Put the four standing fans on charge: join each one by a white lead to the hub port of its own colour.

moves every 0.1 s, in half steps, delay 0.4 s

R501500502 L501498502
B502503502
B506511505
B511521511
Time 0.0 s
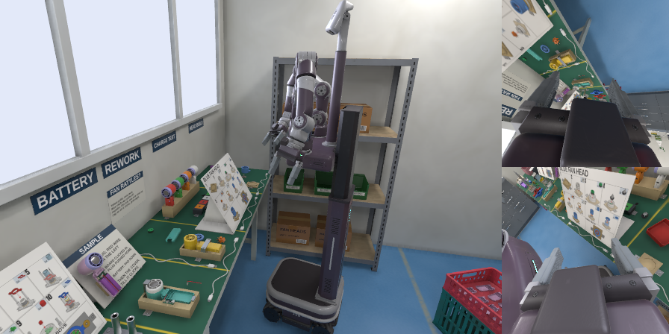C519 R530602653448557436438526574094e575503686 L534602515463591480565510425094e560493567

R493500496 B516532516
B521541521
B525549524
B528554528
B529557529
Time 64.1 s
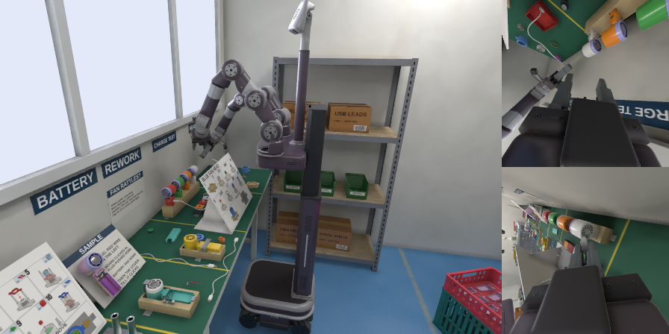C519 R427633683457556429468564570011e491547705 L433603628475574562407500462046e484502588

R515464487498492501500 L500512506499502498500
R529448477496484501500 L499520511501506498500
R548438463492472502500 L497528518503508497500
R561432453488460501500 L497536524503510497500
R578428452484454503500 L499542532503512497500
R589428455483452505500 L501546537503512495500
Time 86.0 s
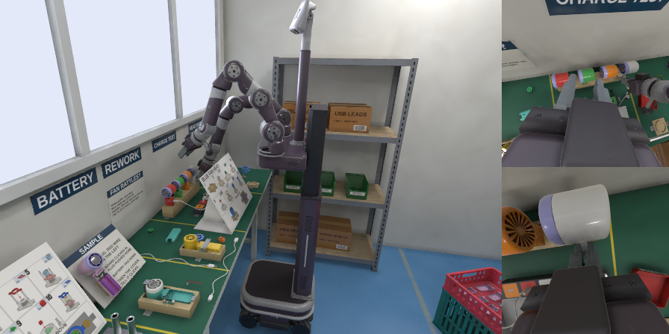C519 R425662656457590509519499598011e480549659 L419604596438569537552500585036e485503578

hold
hold
R497498503
hold
R497498503499500504500
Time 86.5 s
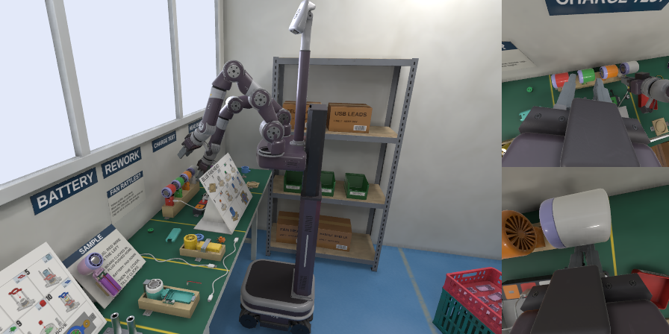C519 R425662656457590509519499598011e481549659 L418605597438569537552500585036e484503578

R499498502
R501498504
R502496501
R504496501
hold
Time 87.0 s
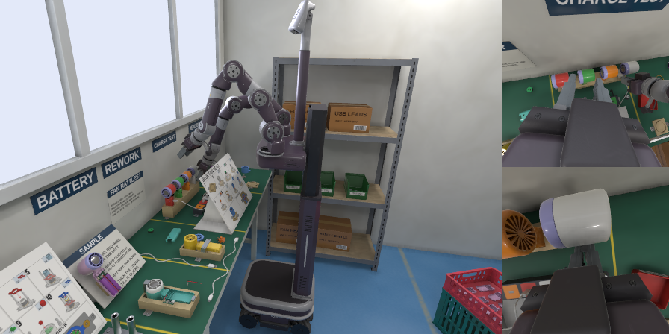C519 R425662656456589509519500598011e482549659 L418604596438569537552500585036e485503578

R506498500
R506498500
R506496500
hold
hold
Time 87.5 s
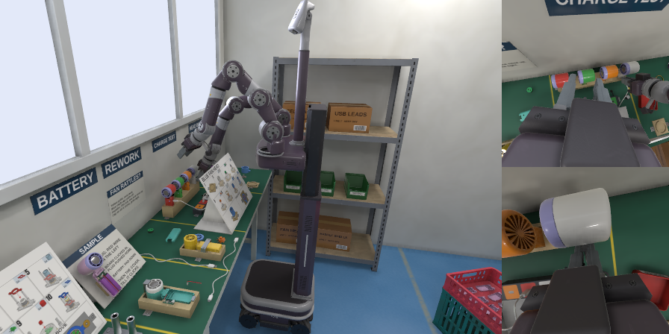C519 R425662656456589509520500598011e483549659 L418605597438569537552500585036e485502578

hold
R504498501
hold
hold
hold
R502498501
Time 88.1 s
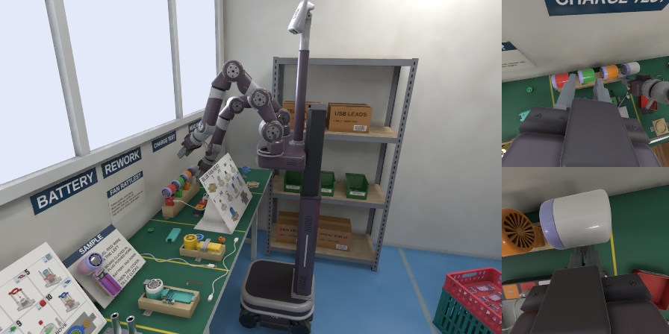C519 R425662656456589509520500598011e483549659 L418604597438569537552500585036e485502578

hold
hold
hold
R502498501500500500517
hold
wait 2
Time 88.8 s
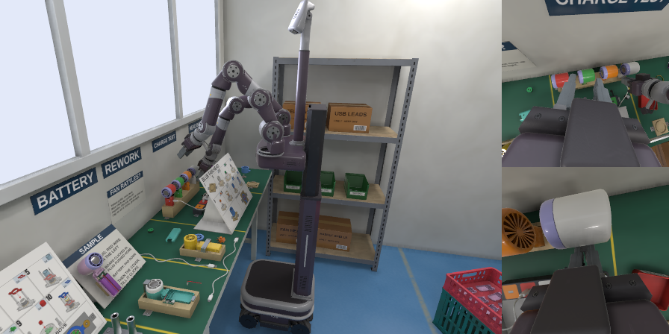C519 R425662656456589509519500598011e483549659 L418604597438569537552500585036e485502578

R502496501
R511476503 L498492501
R521452508499500498500 L496486495
R529438521495490489500 L504480472
R532436532488480481500 L513480446499498498497
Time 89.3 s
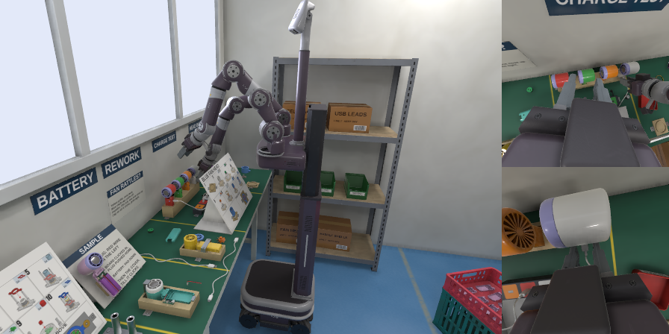C519 R425662656456589509519500598028e483549659 L418604597438569537552500585036e485503578

R527444536486476479500 L526492424495480489500
R520458534487478483503 L534506411487460479500
R517468530488480487500 L541514407486450473500
R514472527487484491500 L545516405486448473500
R512474528488488495500 L547516403483446472500
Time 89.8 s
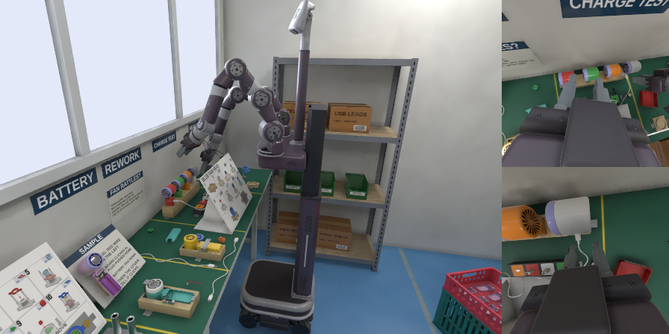C519 R431648662465594498508505600028e483532667 L420601586439572533547500588033e489500574

R512474526491488496500 L547516399483444472500
R510472526491490498500 L547516397481442472497
R508472527492492500503 L545516397482444474500
R506472527492492502500 L544512395483444476500
R506470527493492504503 L541508392481442477500
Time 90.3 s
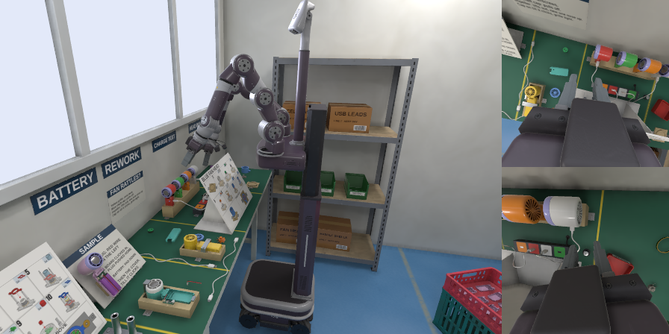C519 R434639670474595483493516599031e482524678 L433607557454589493497506600033e495497573

R507468529493494506500 L539506391482440480500
R505464532495496510500 L534504390481440485500
R506462536495496512500 L529498385482440489497
R507458540496496516500 L522494383484440494500
R509452545500500521500 L511488386489440505500
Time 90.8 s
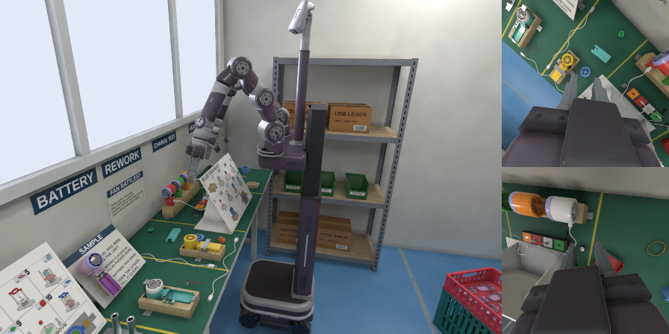C519 R435632677472593476486521597036e486519686 L443610532482592466455523586030e491500568

R511448551501502525500 L498482392492440515500
R512446555505504530500 L488478408500444523500
R512446557510506533500 L479478429507452531500
R514448556515508535500 L477482457515460535500
R516452554518510534500 L481486478521468536500
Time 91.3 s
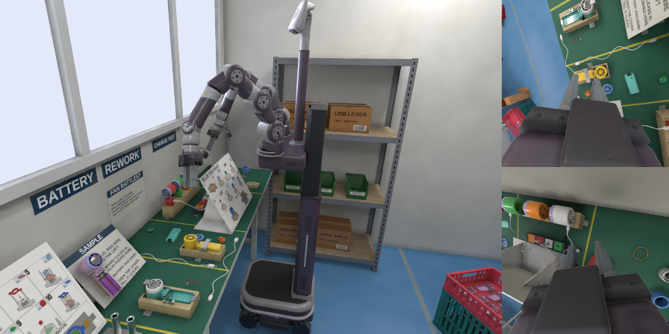C519 R436620688457586473481520596036e496511693 L447608501505589454417530548027e485508555

R517460549516508527500 L490490493516480525500
R516470539511506518500
R509482524507502508500 L499498502
hold
hold
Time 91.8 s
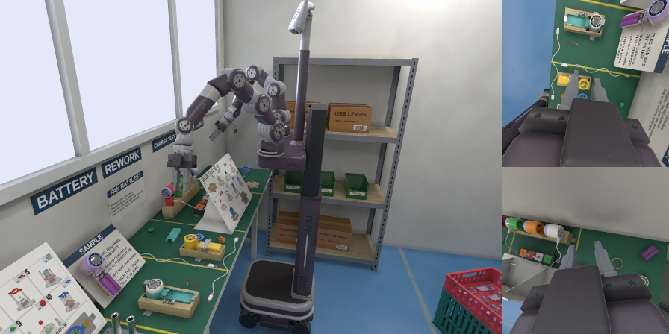C519 R440607702432572487484503599036e512506694 L442605490495594466402501518027e487510547

hold
hold
hold
L504496501
L505496503
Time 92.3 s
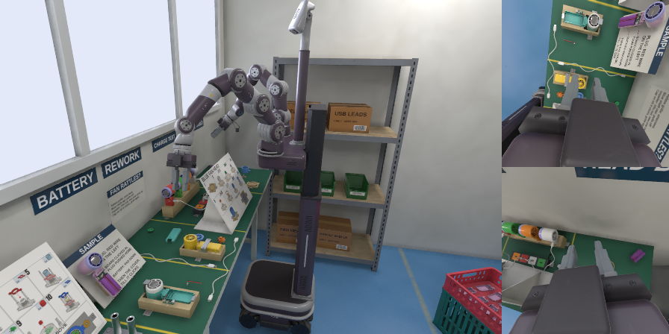C519 R441605705429570489485500599036e514506694 L441605490494594466402500518027e487510547

hold
hold
hold
B500503500
B500512500
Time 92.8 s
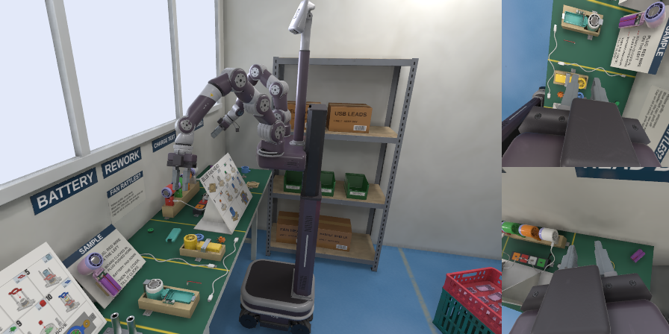C519 R441605705429570489485500599036e514506694 L442604490494594466402500518027e487510547

B500526500
B501540500
B501551501
B501556501
L501500496 B500556501
B500551500
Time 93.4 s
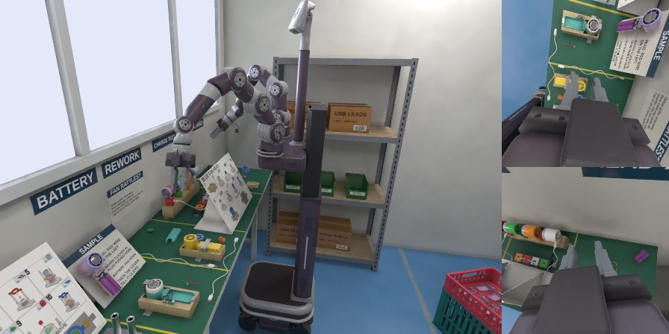C519 R439605697429570489485500599036e512506684 L440603482494594466402500518027e485510537

B500543500
B501531500
B501516501
hold
hold
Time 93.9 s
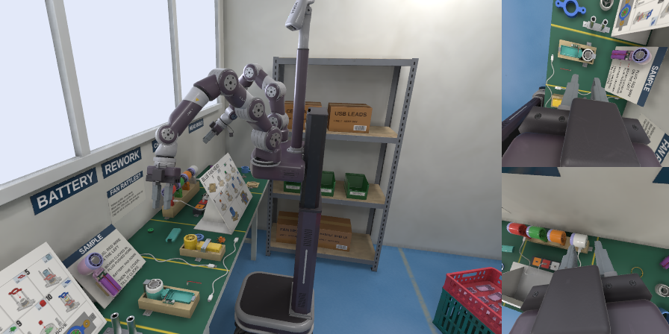C519 R432605666429570490485499599036e506506657 L434605450494594467402500518027e480510510

hold
hold
hold
hold
hold
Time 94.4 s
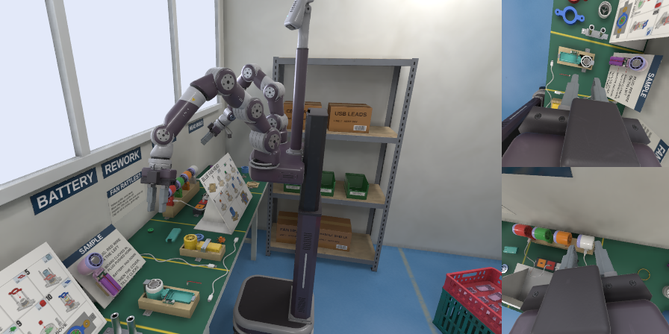C519 R432605665429570489485500599036e505506653 L433604450494594466402500518027e479510507

hold
hold
L504500501
L515522496501504504500
L529546492504510507500
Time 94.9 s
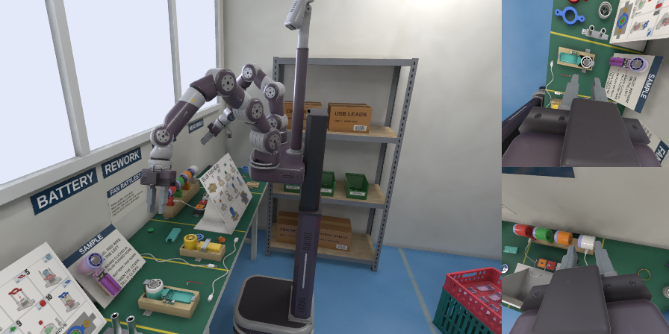C519 R431605664429570489485500599036e505506653 L433605449494594466402500517027e479510506

L544574485505512511500
L553598480505512511500
L555610475503512510500
L557612475502508508500
L560610478501504504500
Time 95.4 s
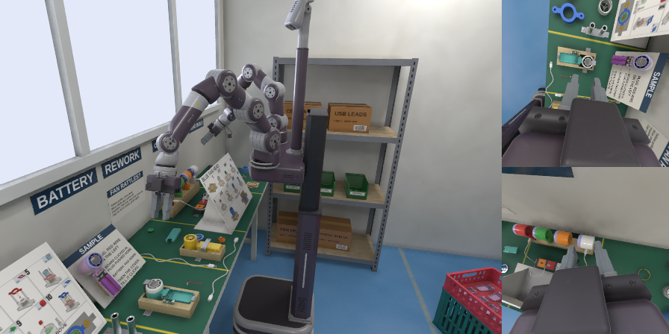C519 R432605664429570489485500599036e505506653 L440617446487594470403494524027e480512501

L566608483
L574604491498498499500
L582600497497494497500
L587600504496490493500
L584598509493486490500
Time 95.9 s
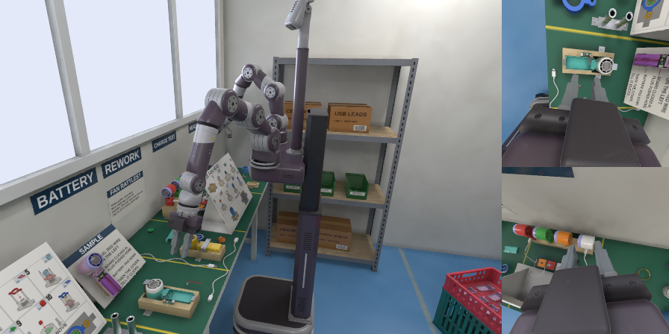C519 R432605664429570489485500599036e505506653 L454644441482594472405490529027e482529485

L559584510493486490500
L534564509495490491500
L514534504496494495500
L505510503
hold
